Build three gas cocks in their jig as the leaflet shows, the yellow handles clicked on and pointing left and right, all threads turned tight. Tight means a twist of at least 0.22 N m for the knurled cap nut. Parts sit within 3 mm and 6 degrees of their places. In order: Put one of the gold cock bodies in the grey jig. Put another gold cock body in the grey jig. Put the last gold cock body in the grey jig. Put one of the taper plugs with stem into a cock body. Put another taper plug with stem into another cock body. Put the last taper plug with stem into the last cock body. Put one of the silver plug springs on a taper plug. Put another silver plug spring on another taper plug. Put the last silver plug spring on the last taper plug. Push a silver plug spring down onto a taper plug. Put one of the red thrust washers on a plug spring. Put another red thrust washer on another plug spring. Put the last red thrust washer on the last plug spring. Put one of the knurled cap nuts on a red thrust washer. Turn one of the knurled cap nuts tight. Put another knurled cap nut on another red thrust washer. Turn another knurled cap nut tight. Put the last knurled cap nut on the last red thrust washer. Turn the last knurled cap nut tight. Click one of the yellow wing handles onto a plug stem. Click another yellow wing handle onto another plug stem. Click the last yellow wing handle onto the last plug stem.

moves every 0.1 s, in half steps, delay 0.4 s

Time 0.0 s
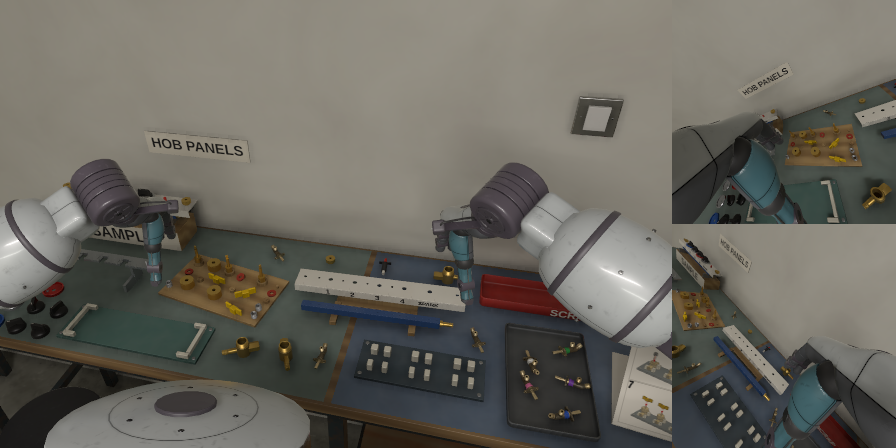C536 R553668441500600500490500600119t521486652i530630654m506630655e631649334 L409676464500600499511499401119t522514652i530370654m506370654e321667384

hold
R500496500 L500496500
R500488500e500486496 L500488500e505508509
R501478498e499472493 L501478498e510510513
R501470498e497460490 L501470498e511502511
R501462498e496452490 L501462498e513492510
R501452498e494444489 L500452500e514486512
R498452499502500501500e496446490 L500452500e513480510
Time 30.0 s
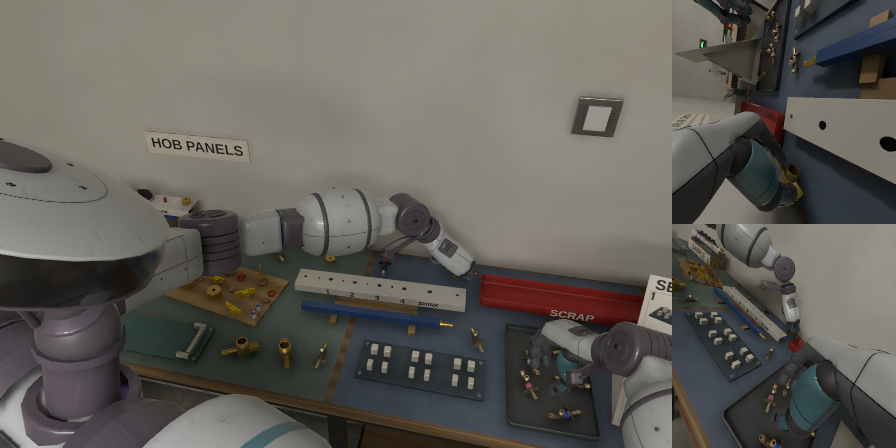C536 R598719419493599509482490598039t521528653i530588654m506588655e593659278 L571735516527578557421484560022t521471654i522413655m509445593e437666460

L501512503
L502508501
L500500500i500499500
hold
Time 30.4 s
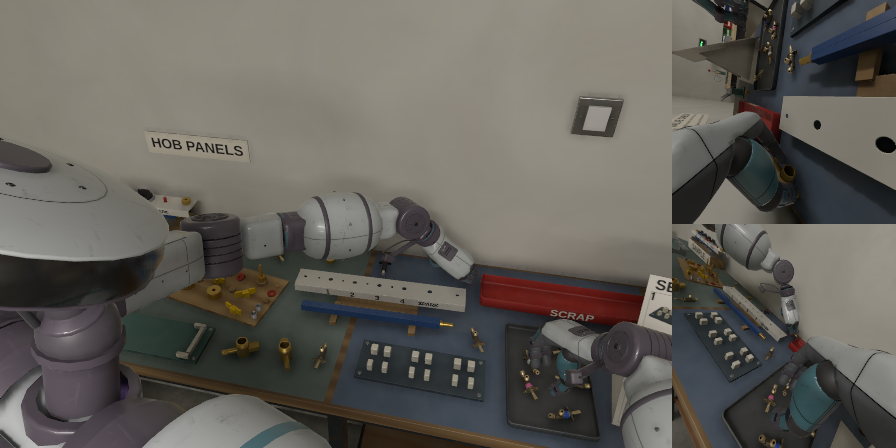C536 R598719419493599509482490598039t521528653i530588654m506588655e593659278 L571737516527578557421484560022t521471654i522413655m509445593e438667459

hold
hold
hold
hold
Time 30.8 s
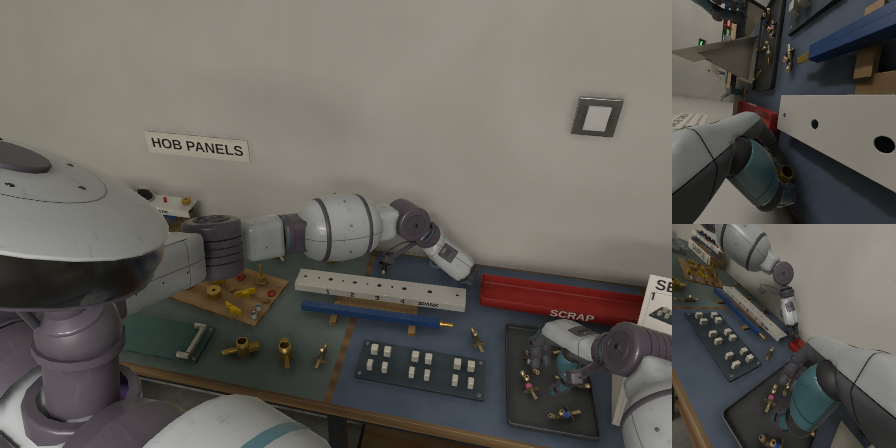C536 R598719419493599509482490598039t521528653i530588654m506588655e593659278 L572738516528578557421484560022t521471654i522413655m509445593e439667459

Lt500498499
Lt500495499i500503500
L502500501t500494500i500504500
Lt500496500
Lt500497500i501504500
Lt500496500i501504500
Li501504500
Li500504500
Lt500502500i500501500
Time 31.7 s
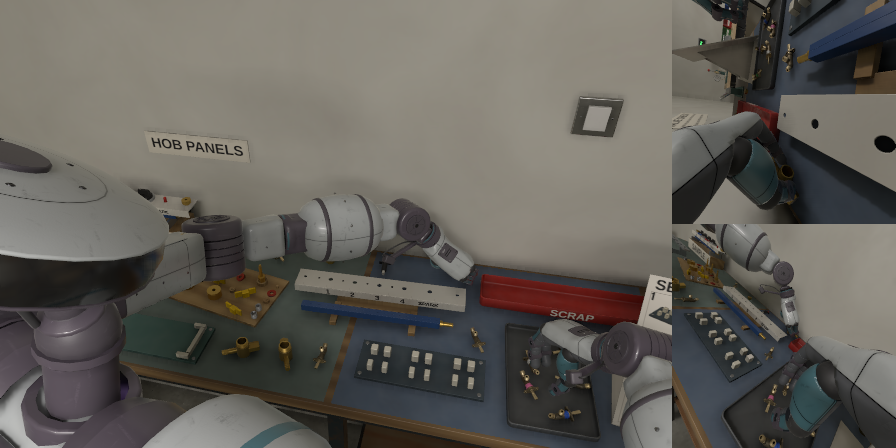C536 R598719419493599509482490598039t521528653i530588654m506588655e593659278 L572738516527578557421484560015t522466653i523416655m509445593e439667459

Lt500493498i500507498m500500498
Lt501486496i502512496m500501496
Lt501482495i502515495
Lm500500496
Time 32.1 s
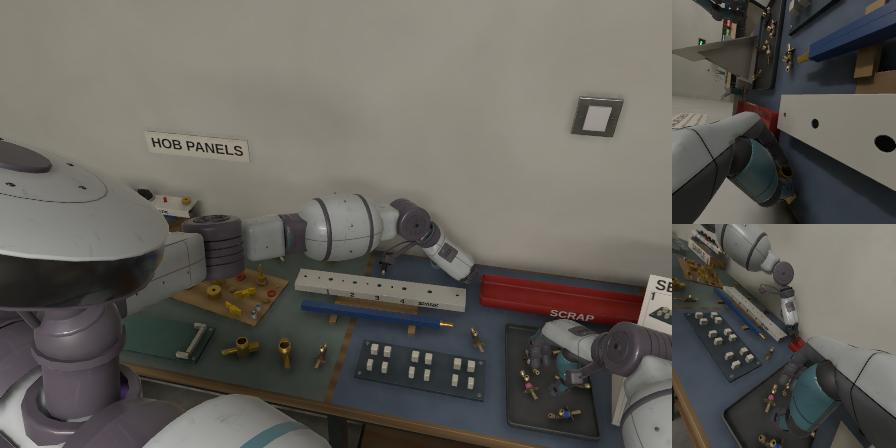C536 R598719419493599509482490598039t521528653i530588654m506588655e593659278 L572738516527578557421484560011t522464653i524420655m509445593e439667459

Li502514496m500500496
Lm500500496
Lm500500496
hold
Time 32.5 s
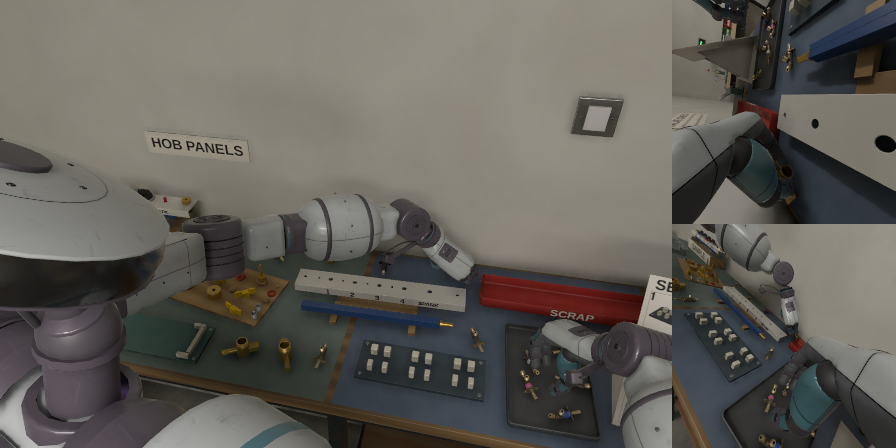C536 R598719419493599509482490598039t521528653i530588654m506588655e593659278 L572738516527578557421484560008t522462653i524422654m509446590e439667459

Lm500500496
L500494500
L500486500m500500496
L500476500
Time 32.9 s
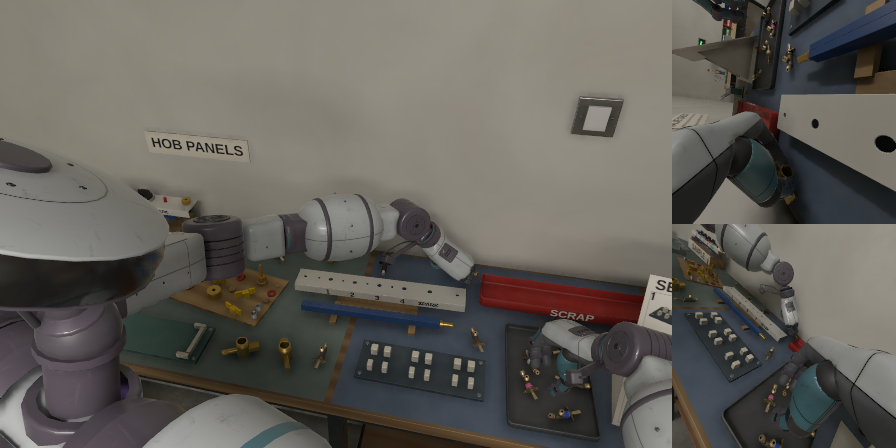C536 R598719419493599509482490598039t521528653i530588654m506588655e593659278 L572738516527578557421484560008t521462653i523422654m509446585e439667459

L500468500t502491498i501508498m500499497
L500462500
L500460500t502490498i502509498m500499499
L501466498t501489497i502511497
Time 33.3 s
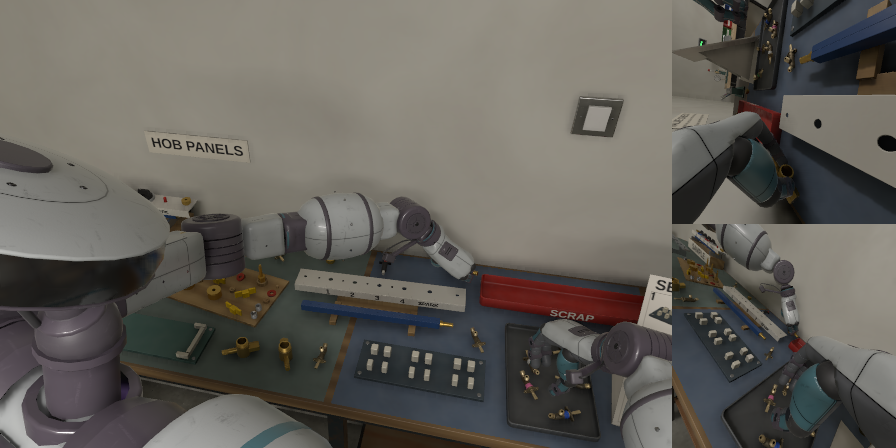C536 R598719419493599509482490598039t521528653i530588654m506588655e593659278 L572736516527578557421484560008t521462653i523422654m509446581e438667459

L500476500t500491497i501509497
L500484500t500490497i501509497
Lt498507503i498492503m499501514
Lt499506504i499493504
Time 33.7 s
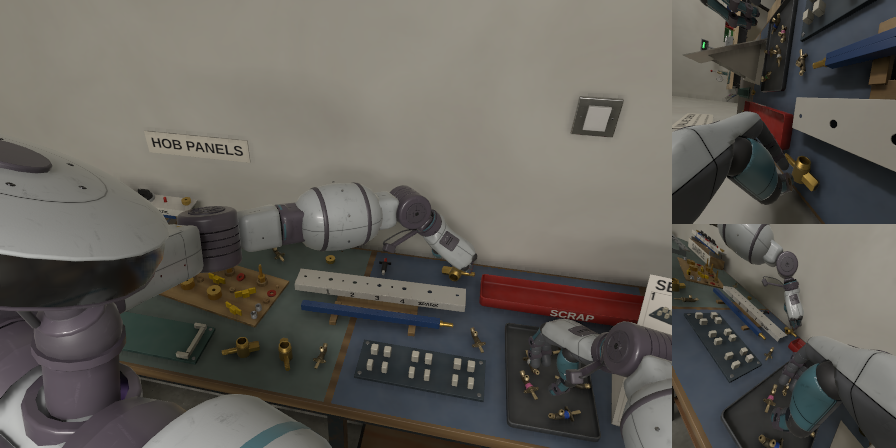C536 R598719419493599509482490598039t521528653i530588654m506588655e593659278 L572729516528577557421484560000t523454651i525429652m509445578e437664461

L499500502t499504503i499495503
Lt500498501i500501501
L500500500t500494500i500505500
hold
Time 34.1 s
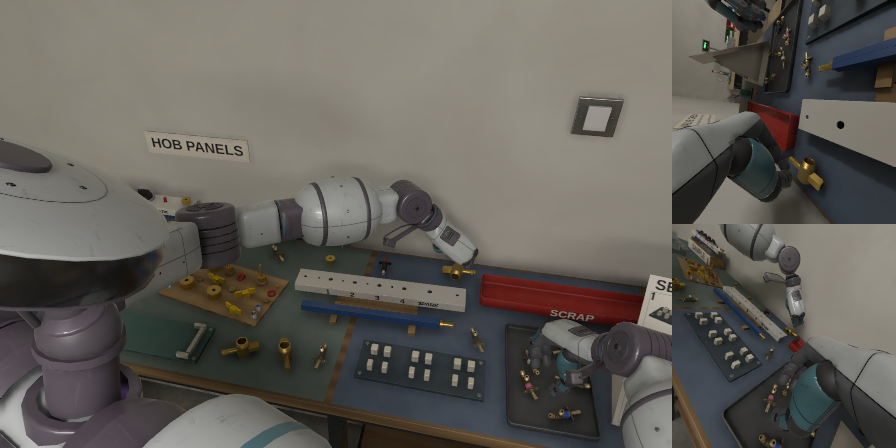C536 R598719419493599509482490598039t521528653i530588654m506588655e593659278 L572726516527578557421484560000t522452651i525430653m509446585e436662462

L500502500498500499500t500506500i500497500
L497500501498498495500t500511500i499492500
L495502502495498491500t500514500i499489500
L492502503494496489500t500513500i499488500
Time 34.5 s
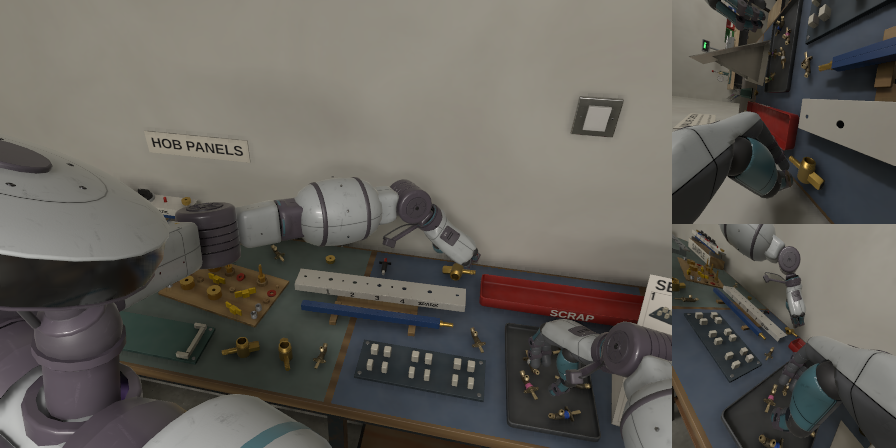C536 R598719419493599509482490598039t521528653i530588654m506588655e593659278 L572726516527578557421484560000t521452653i524429655m508446592e436662462

L492502503493496486500t500512500i498488500
L493504501493496484500t500512500i498488500
L492506503493496484500t500512500i498489500
L492504503493496484500t500512500i499489500
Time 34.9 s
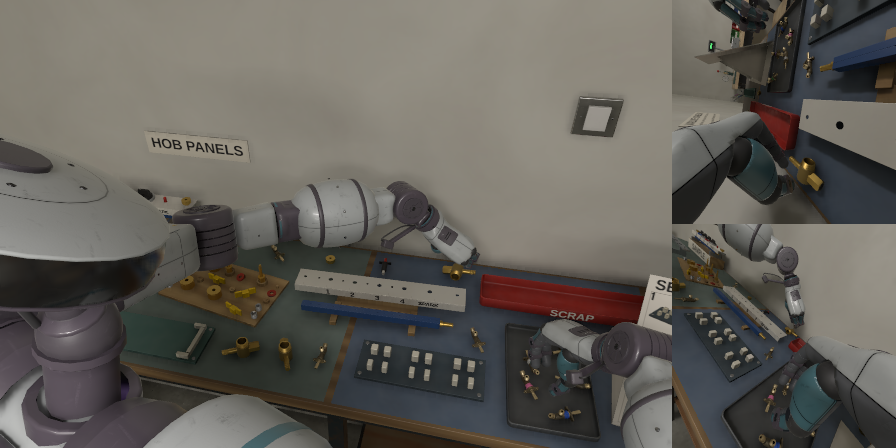C536 R598719419493599509482490598039t521528653i530588654m506588655e593659278 L571726516530578555420489559008t521462653i524422655m508446592e435664462

L492506503493496484500
L494510504493496484500
L492514503495496487500
L495514502497498490500
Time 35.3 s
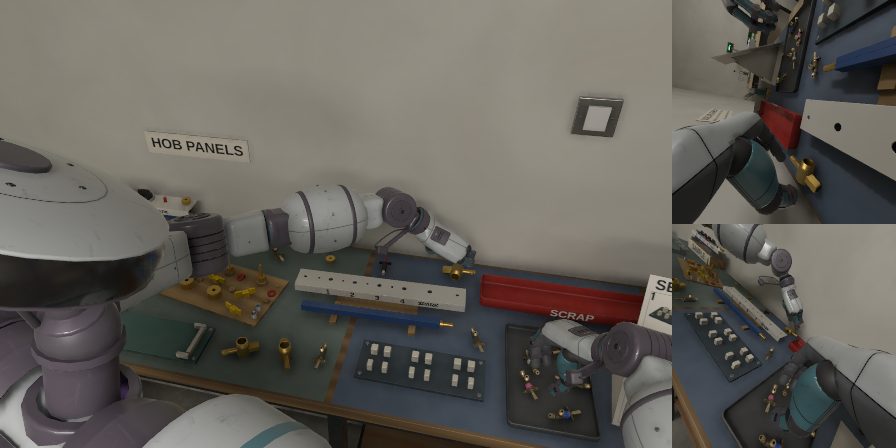C536 R598719419493599509483490598039t521528653i530588654m506588655e593659278 L570727517536577552418500557030t521476653i522408655m508446592e429668462

L497518501
L502518501499500497500
L503516499
L500514500
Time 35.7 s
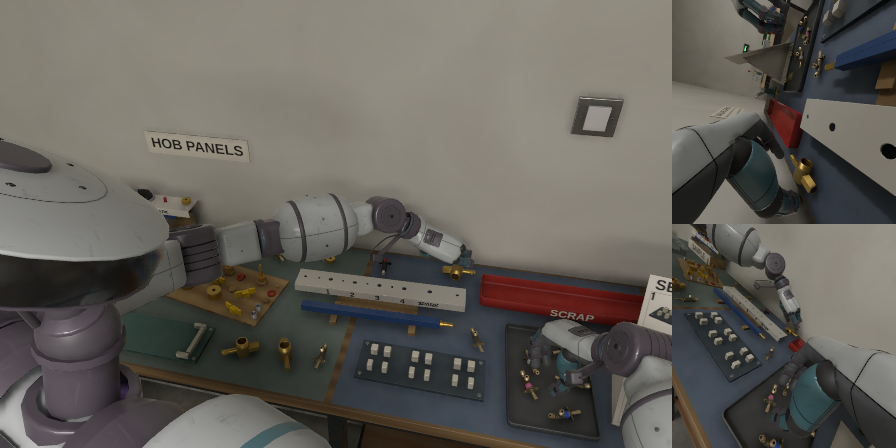C536 R598719419493599509482490598039t521528653i530588654m506588655e593659278 L569729517542575550417511554039t521482653i521402655m508446592e425674461

L498510499
hold
L500502500
hold
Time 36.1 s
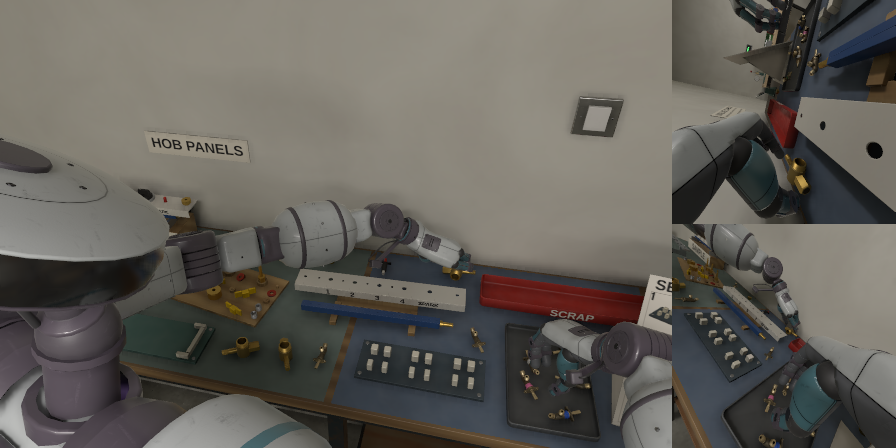C536 R598719419493599509483490598039t521528653i530588654m506588655e593659278 L569732517544575550417512554039t521482653i521402655m508446592e425677459

hold
hold
L500502500
L500506500
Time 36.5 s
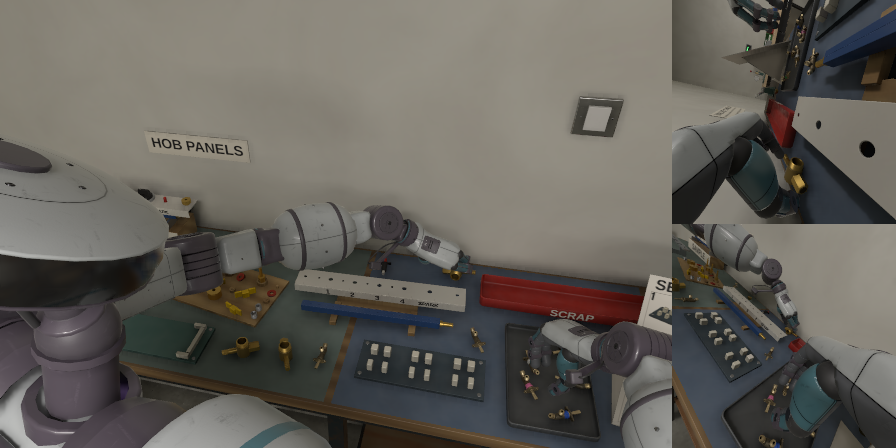C536 R598719419493599509482490598039t521528653i530588654m506588655e593659278 L569733517544575550417512554039t521482653i521402655m508446592e425678459

L500510500500498500500
L502512501
L502512501
L502512501
L500512500
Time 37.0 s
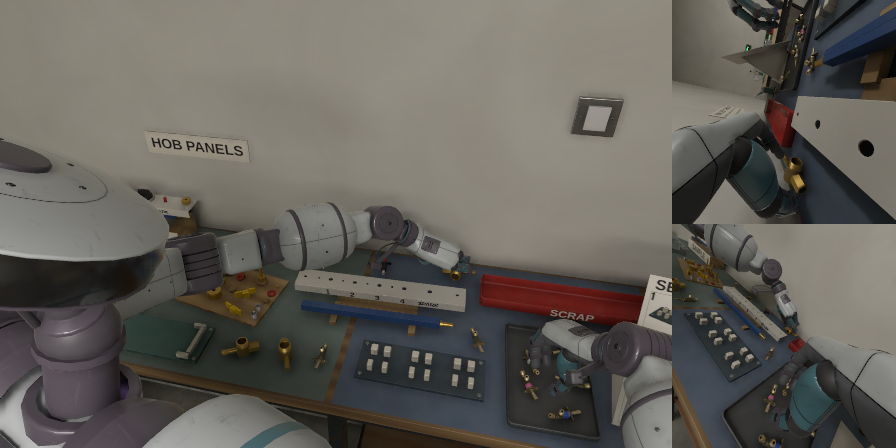C536 R598719419493599509482490598039t521528653i530588654m506588655e593659278 L569734517544575550417512554039t521482653i521402655m508446592e426678458

L500512500
L500512500
L500512500
L500510500i500500499
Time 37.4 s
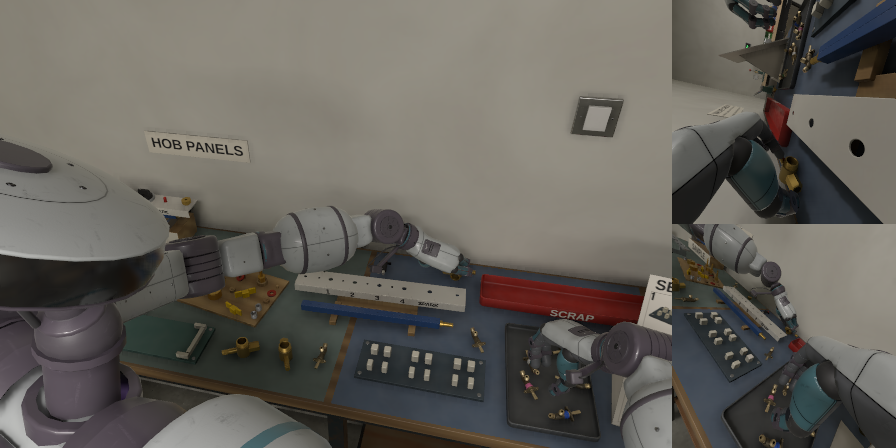C536 R598719419493599509482490598039t521528653i530588654m506588655e593659278 L569736518543575550416512553039t521482653i521402655m508446592e426679458

L500500500
hold
L501498503t503500500
hold
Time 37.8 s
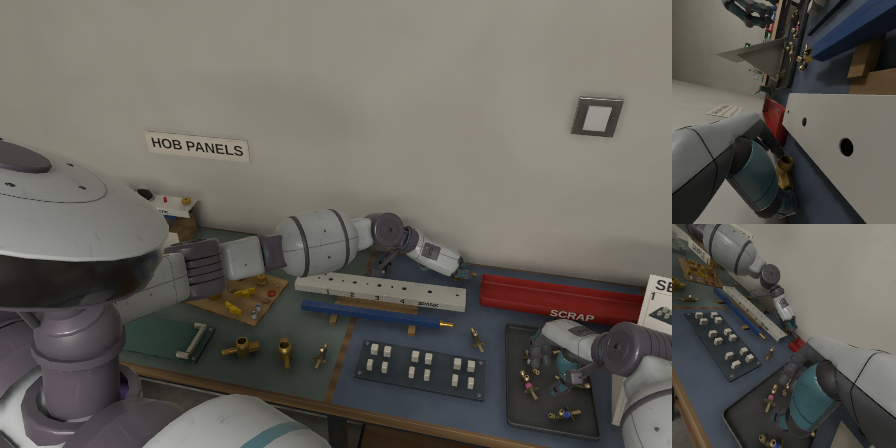C536 R598719419493599509482490598039t521528653i530588654m506588655e593659278 L569738517543575550416512553039t520482653i521402655m508446592e427680457

hold
hold
L502504501505500509500t501501500
L504506502509498515500
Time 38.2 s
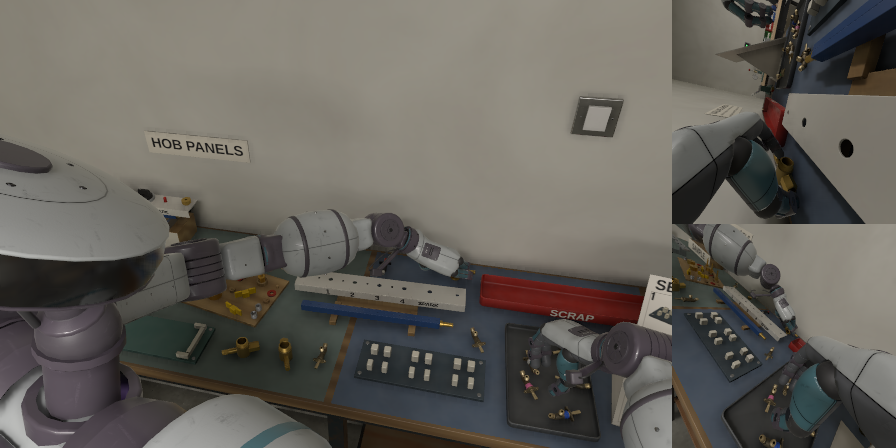C536 R598719419493599509482490598039t521528653i530588654m506588655e593659278 L569738518543575551416512553039t521483653i521402654m508446592e427680457

L504506502508498512500
hold
hold
hold
